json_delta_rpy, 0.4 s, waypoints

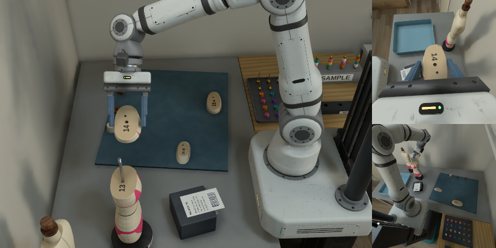R 519 82 398, 4 66 -75, 100 1 6, 66. Base. Camera 404 871 1153, -2 -72 -70, -100 4 0

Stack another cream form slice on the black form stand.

{"arm": {"position": {"x": 14.9, "y": 72.2, "z": -13.2}, "rotation": {"roll": -0.1, "pitch": -0.3, "yaw": -2.5}, "grip": 0.56}}
